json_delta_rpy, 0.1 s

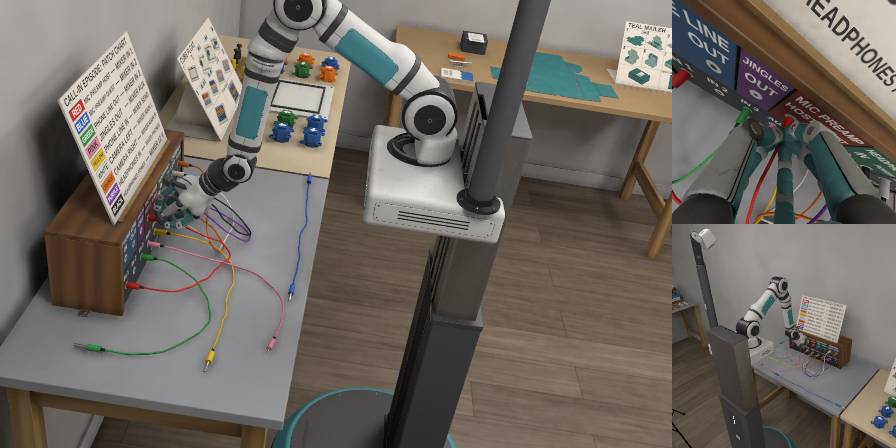R 636 16 146, 71 0 -70, -21 -95 -22, 3, tips 0 -7 143, 8 -1 143, 3 8 143, -7 11 145, -11 -5 146. Camera 221 1493 1169, 0 -84 -55, -99 -8 13

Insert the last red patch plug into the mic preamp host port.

{"arm": {"position": {"x": 1.4, "y": -0.1, "z": 0.0}, "grip": 0.08}}
